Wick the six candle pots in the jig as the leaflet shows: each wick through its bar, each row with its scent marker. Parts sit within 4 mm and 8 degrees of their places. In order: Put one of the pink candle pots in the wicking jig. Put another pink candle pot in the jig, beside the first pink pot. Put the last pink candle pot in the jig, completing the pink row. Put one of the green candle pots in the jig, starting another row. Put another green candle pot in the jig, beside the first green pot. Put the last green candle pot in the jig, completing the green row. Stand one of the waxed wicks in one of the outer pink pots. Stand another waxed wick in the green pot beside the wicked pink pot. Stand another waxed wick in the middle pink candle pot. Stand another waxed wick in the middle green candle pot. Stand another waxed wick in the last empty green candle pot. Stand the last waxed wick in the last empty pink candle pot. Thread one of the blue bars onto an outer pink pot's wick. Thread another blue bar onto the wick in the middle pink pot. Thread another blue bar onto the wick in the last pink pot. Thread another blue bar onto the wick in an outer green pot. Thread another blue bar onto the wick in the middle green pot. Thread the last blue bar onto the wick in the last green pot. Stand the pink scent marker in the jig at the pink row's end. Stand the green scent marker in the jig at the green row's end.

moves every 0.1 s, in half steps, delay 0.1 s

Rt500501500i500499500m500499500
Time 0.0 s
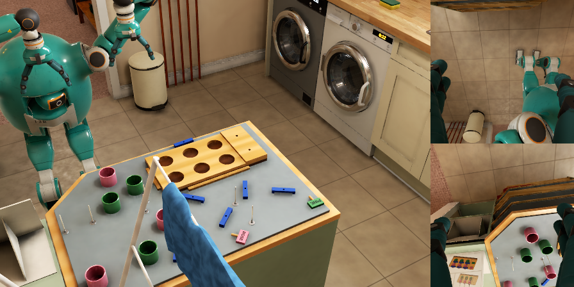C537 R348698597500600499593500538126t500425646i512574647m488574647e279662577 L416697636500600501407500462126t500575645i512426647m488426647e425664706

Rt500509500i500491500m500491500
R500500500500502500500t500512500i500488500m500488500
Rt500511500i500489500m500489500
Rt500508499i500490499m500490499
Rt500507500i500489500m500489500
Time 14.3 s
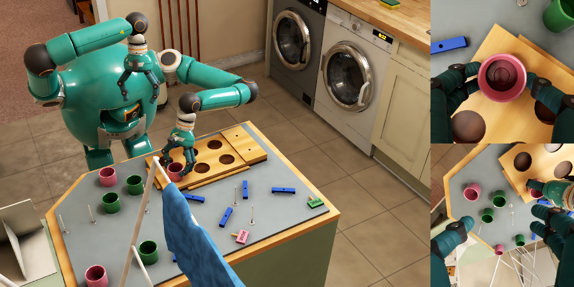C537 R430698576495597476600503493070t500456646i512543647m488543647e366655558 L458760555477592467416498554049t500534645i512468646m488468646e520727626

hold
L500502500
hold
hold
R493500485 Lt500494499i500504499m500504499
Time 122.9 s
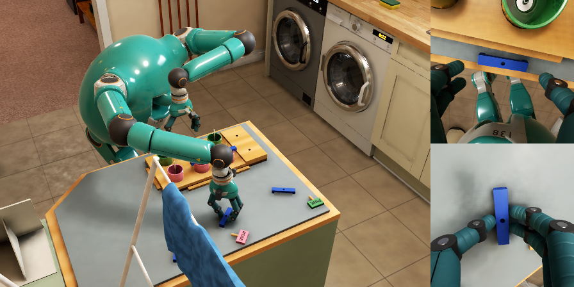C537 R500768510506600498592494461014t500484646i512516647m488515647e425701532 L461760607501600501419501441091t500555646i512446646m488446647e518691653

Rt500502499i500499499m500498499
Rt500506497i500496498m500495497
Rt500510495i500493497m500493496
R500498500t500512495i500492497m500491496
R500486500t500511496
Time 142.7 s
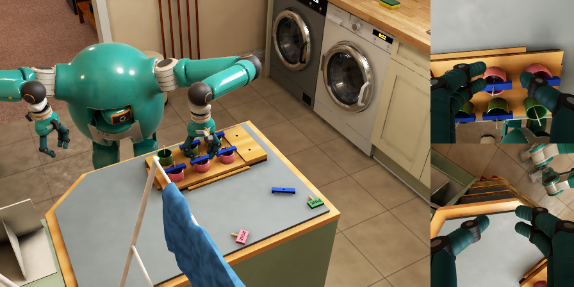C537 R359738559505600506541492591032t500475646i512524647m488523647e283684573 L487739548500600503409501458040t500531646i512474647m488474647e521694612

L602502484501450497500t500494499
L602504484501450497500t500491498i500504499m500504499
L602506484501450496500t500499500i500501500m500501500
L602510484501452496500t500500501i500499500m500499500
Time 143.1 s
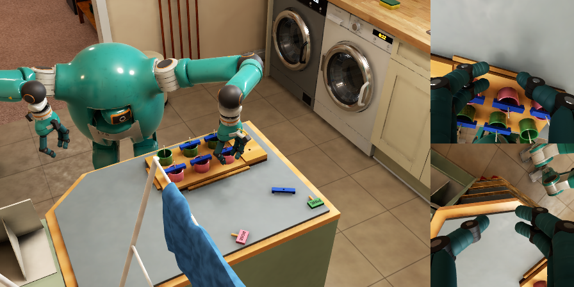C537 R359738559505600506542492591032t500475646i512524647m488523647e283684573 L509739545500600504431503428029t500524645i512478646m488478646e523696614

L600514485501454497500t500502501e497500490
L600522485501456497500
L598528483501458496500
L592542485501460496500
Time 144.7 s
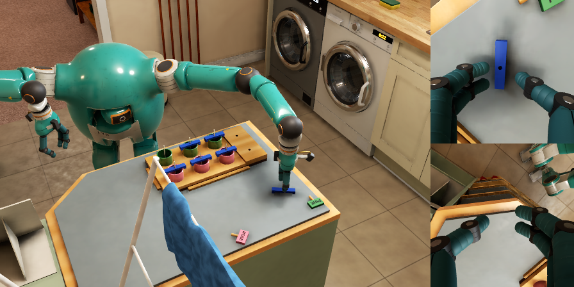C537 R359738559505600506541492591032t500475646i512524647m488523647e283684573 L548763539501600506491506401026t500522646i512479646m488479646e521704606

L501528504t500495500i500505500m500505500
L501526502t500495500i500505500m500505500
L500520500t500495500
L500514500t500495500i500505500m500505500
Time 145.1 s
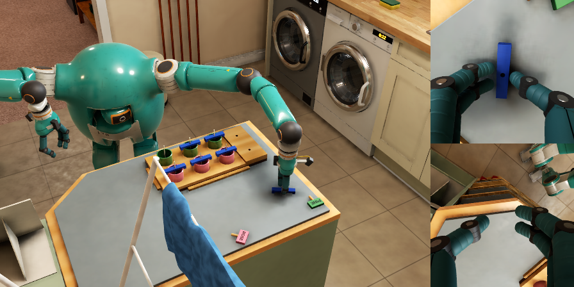C537 R359738559505600506541492591032t500475646i512524647m488523647e283684573 L549768540501600506491506401015t500517646i512484646m488484646e522705606

L500508500t500495500i500505500m500505500
L500504500t500499500i500501500m500501500
Lt500495498i500503499m500503499
Lt500491496i500505497m500506497
L500500500t500488495i500508497m500508497
L500488500t500489495
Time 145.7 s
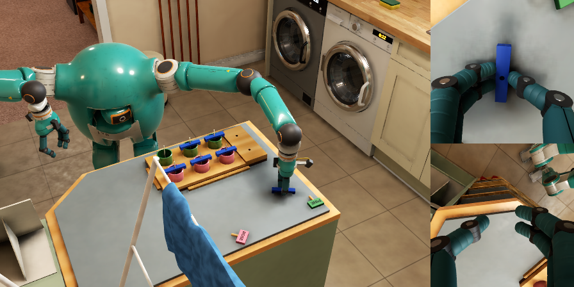C537 R359738559505600506542492591032t500475646i512524647m488523647e283684573 L549769540500600506491506401012t500514645i512486646m488486646e522706606

L498470501i500508497m500508497
L490448503500496500500
L479430507500492500500t500490496i500509497m500509497
L458422513500490500500
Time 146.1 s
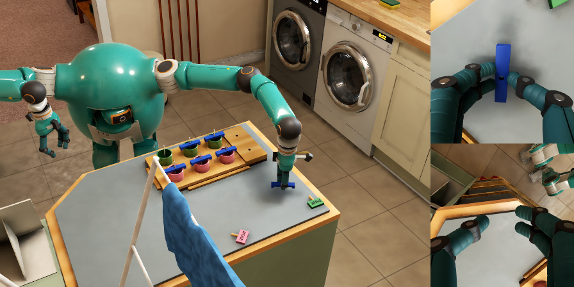C537 R359738559505600506541492591032t500475646i512524647m488523647e283684573 L546759541500600506494506400011t500514645i512486646m488486646e522702608

L435424519500488500500
L418436526500486500500
L407450530501484502500
L400466530501484502500
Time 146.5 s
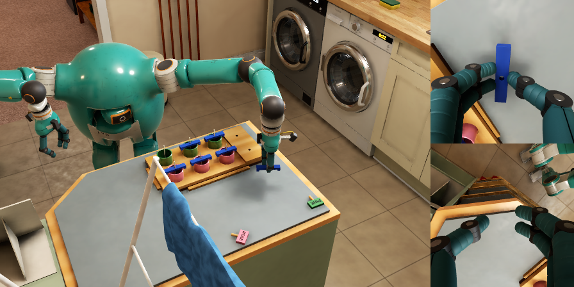C537 R359738559505600506541492591032t500475646i512524647m488523647e283684573 L530745546500600505505505400011t500514645i512486646m488486646e524697617

L397476531503484501500e503484528
L393484532503482501500
L393490532501482504500
L393496532501482504500
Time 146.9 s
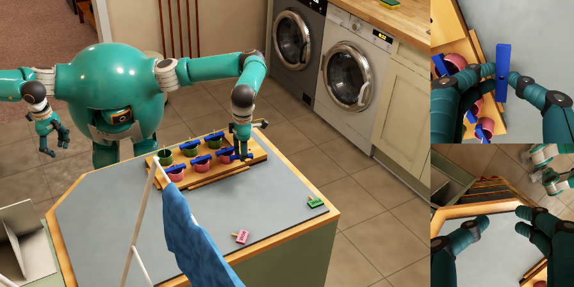C537 R359738559505600506542492591032t500475646i512524647m488523647e283684573 L508741553500600505517505402011t500514645i512486646m488486646e524695622

L393498532501482502500
L391500533501482502500
L391502533501484504500
L393504532503484503500
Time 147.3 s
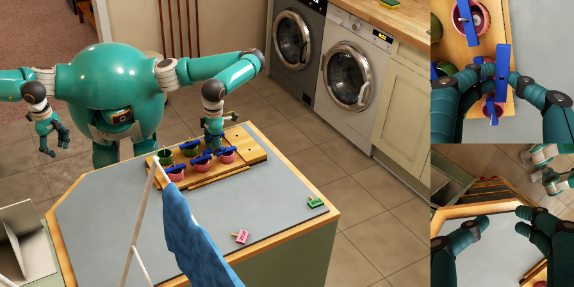C537 R359738559505600506541492591032t500475646i512524647m488523647e283684573 L485741560499600505530505405011t500514645i512486646m488486646e524694620

L393504532503484501500e486488464
L393504532501486502500
L395504532501486502500
L406508528503488503500
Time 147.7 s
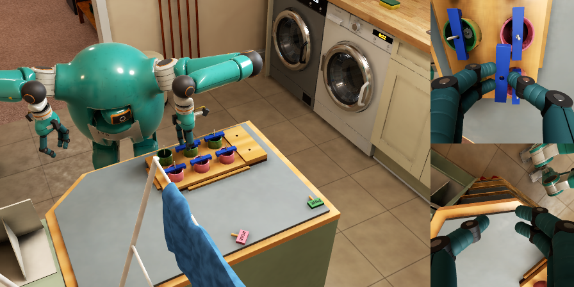C537 R359738559505600506541492591032t500475646i512524647m488523647e283684573 L462742567498600505540505409011t500514645i512486646m488486646e520692611

L421510523503490501500
L445512518501494502500
L468512510
L487508504501498502500
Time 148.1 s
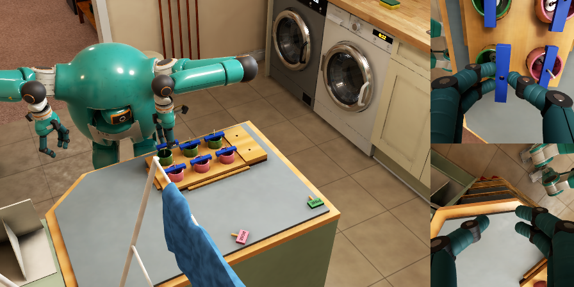C537 R359738559505600506541492591032t500475646i512524647m488523647e283684573 L449744571498600505544506411011t500514645i512486646m488486646e516691603

hold
hold
L500500500
L499500503
L492504515499500503500
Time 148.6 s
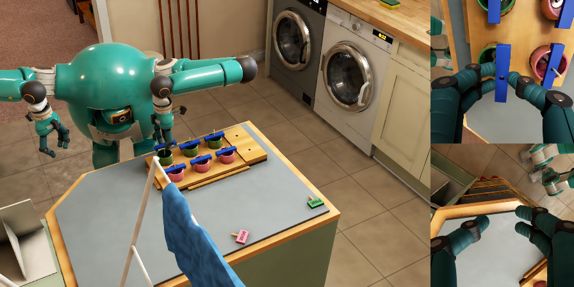C537 R359738559505600506541492591032t500475646i512524647m488523647e283684573 L449745571497600506545506411011t500514645i512486646m488486646e516691603

L487510525497500505500
L489510518
L496508506
L500510500
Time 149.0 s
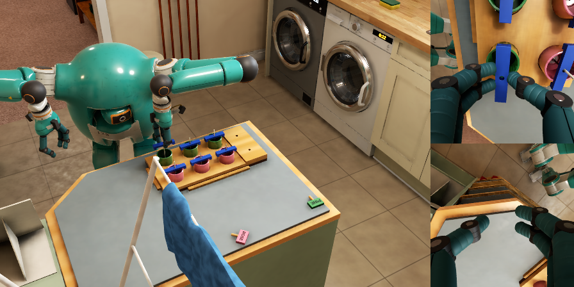C537 R359738559505600506541492591032t500475646i512524647m488523647e283684573 L447746575495600504545506411011t500514645i512486646m488486646e517691604

L502512499
L500516500e501498502
L500520500
L500526500
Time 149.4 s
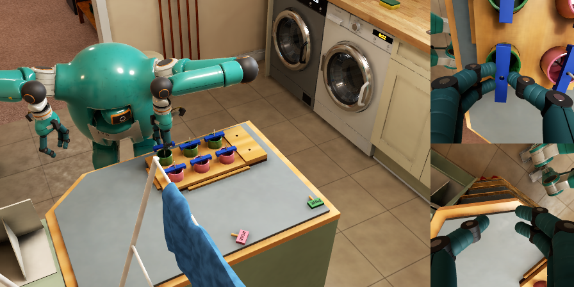C537 R359739559505600506541492591032t500475646i512524647m488523647e283684573 L447749575495600504545506411011t500514645i512486646m488486646e517692604

L500532500
L498530501
L498522501
L500512500
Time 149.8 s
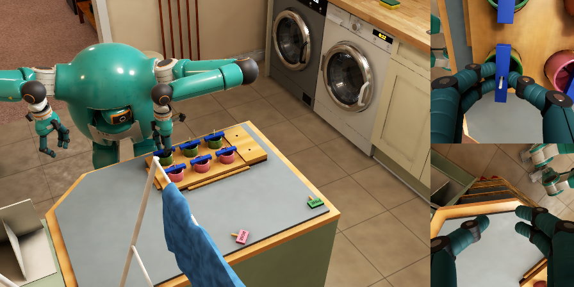C537 R359738559505600506542492591032t500475646i512524647m488523647e283684573 L446755575495600505545506411011t500514645i512486646m488486646e517694603

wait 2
L500500500t500495498i500504498m500505498
Lt500499500i500501500m500501500
L500496500t500501500i500498500m500498500
L500490500t500503500i500497500m500497500
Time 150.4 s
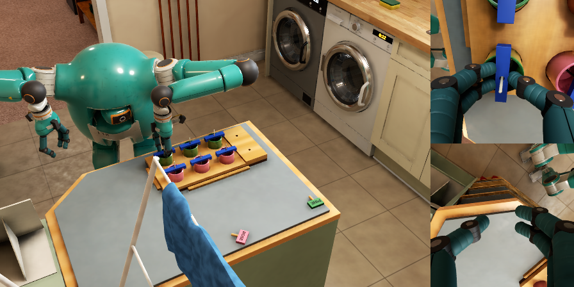C537 R359738559505600506541492591032t500475646i512524647m488523647e283684573 L446756575495600505545506411013t500515646i512485646m488485647e517694603

L500478500t500504500i500496500m500496500
L500466500t500509500i500492500m500492500
L502450499t500509500i500492500m500492500
L500444500
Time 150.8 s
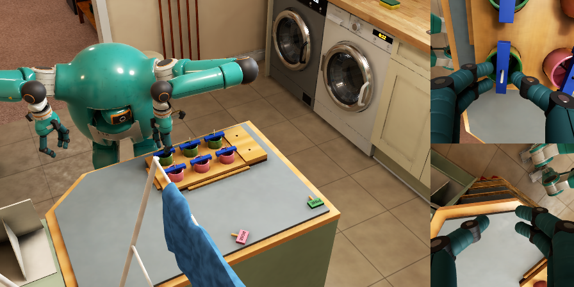C537 R359738559505600506542492591032t500475646i512524647m488523647e283684573 L446749575495600504545506411027t500523646i512478646m488478647e517692604

L500462500
hold
hold
hold
hold
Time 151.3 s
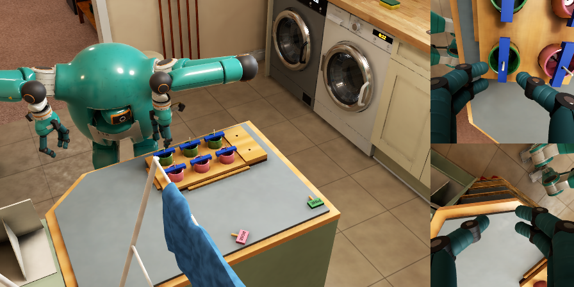C537 R359738559505600506541492591032t500475646i512524647m488523647e283684573 L447744575495600504545506411034t500526645i512475646m488475647e517690604

L519496473499506496500t500504500i500496500m500496500
L541492445496512493500t500512500i500488500m500488500
L556494427495518491500e499504496
L562498419496522487500e497502490
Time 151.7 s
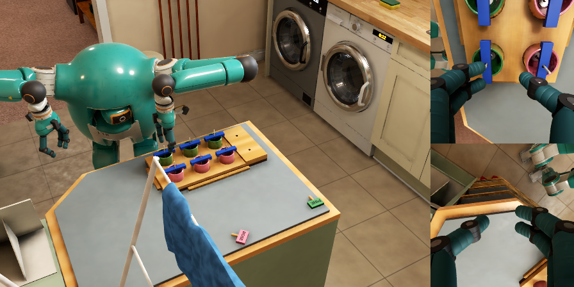C537 R359738559505600506541492591032t500475646i512524647m488523647e283684573 L454743565499600503538503407050t500534646i512467646m488467647e517691604

L565500414495526485500e492504482
L565500414494528483500e491506478
L565500414494530481500e488506475
L565500414496530480500e488506475
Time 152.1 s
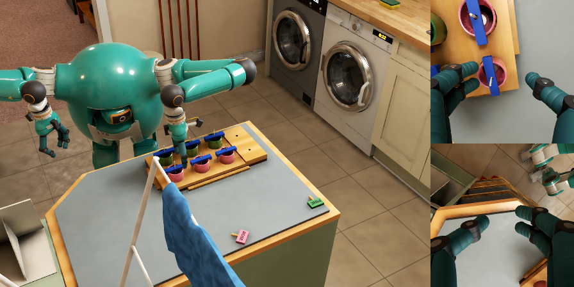C537 R359738559505600506542492591032t500475646i512524647m488523647e283684573 L468743547511599499518497402057t500538645i512464646m488463647e515692599

L565500414496532480500e484506471
L563500415497532478500e481506468
L565502414497532478500e479506467
L565504414499532477500e476506466
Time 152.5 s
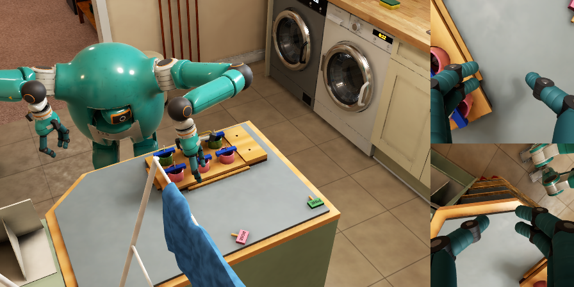C537 R359739559505600506541492591032t500475646i512524647m488523647e283684573 L482743528524597494494495400057t500538645i512464646m488463647e511694593

L562506413499532477500
L562512413501530477500
L562516413501528479500
L565522414501528479500
